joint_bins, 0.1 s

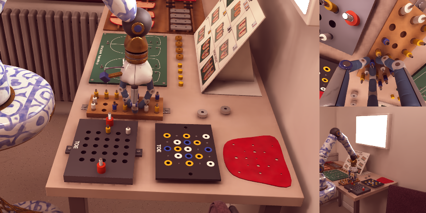R joints -6 27 1 117 0 37 -81, 462 49 37, 0 0 -100, 3 100 0, 16, tips 0 -15 146, 14 8 147, -14 8 147. Torso joints 531. Base. Camera 513 -882 702, 1 81 -58, 100 1 4

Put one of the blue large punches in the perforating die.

129 128 128 128 128 127 127 18 128 131 129 124 125 128 132 126 128 128 128 128 128
